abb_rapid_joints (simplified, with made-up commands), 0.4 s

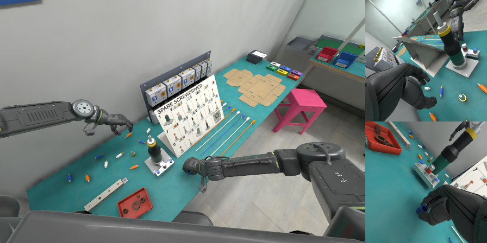R joints 58 34 -113 110 14 -37 53, 343 -11 31, 0 0 -100, 50 87 0, 9, tips 13 29 104, 20 52 105, 5 49 105, -8 34 52, -18 33 47. L joints 93 71 -124 98 126 -34 -60, 464 309 167, -4 -2 -100, -50 86 0, 37, tips 13 -14 104, 20 -64 105, 5 -64 105, -8 -34 56, -18 -33 49. Torso joints 793. Base. Head 4 52. Camera 128 7 706, 61 5 -79, 8 -100 0
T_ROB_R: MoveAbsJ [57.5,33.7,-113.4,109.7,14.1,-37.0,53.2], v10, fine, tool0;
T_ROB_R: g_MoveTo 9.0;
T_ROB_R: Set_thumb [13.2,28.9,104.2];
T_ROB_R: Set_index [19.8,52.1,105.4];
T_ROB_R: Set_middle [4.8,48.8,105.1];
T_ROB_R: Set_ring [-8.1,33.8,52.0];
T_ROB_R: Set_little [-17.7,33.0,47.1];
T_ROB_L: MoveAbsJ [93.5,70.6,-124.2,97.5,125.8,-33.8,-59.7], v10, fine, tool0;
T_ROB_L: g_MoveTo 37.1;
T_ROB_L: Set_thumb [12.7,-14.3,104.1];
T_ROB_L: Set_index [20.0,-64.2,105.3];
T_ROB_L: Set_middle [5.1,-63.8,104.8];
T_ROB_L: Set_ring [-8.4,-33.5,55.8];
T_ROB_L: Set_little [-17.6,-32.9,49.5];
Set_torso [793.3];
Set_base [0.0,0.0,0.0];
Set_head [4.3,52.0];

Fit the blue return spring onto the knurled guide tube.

T_ROB_R: MoveAbsJ [71.8,33.3,-112.4,122.6,28.9,-45.0,50.9], v200, fine, tool0;
T_ROB_R: g_MoveTo 0.0;
T_ROB_R: Set_thumb [14.6,40.6,100.0];
T_ROB_R: Set_index [18.7,45.2,103.4];
T_ROB_R: Set_middle [4.6,43.5,103.1];
T_ROB_R: Set_ring [-8.1,33.7,48.7];
T_ROB_R: Set_little [-17.6,34.0,44.1];
T_ROB_L: MoveAbsJ [93.4,70.5,-124.2,97.5,125.8,-33.8,-59.7], v10, fine, tool0;
T_ROB_L: g_MoveTo 37.7;
T_ROB_L: Set_thumb [13.0,-13.8,104.5];
T_ROB_L: Set_index [20.0,-63.9,105.3];
T_ROB_L: Set_middle [4.7,-63.4,104.8];
T_ROB_L: Set_ring [-8.5,-33.6,55.1];
T_ROB_L: Set_little [-18.1,-32.9,48.9];
Set_base [0.0,0.1,0.0];
Set_head [4.4,52.0];
